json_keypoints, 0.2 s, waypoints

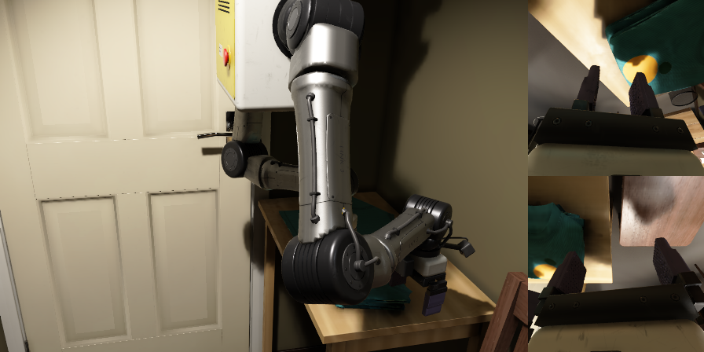R 258 -268 870, 0 0 -100, 17 -98 0, 94. L 146 -86 869, 0 1 -100, 71 -71 0, 42. Base. Camera -227 -980 1438, 21 90 -37, 98 -22 2
{"right": {"points": [257.9, -268.0, 989.7, 248.0, -212.2, 869.5, 267.9, -324.5, 869.9]}, "left": {"points": [145.3, -87.1, 989.1, 167.9, -108.4, 869.0, 123.6, -64.4, 869.1]}, "base": [0.0, 0.0, 0.000]}

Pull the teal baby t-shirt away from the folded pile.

{"right": {"points": [255.8, -268.2, 989.3, 245.7, -212.5, 869.1, 265.6, -324.8, 869.5]}, "left": {"points": [143.2, -87.4, 988.8, 165.6, -108.7, 868.8, 121.3, -64.7, 868.9]}, "base": [-0.5, 0.0, 0.010]}
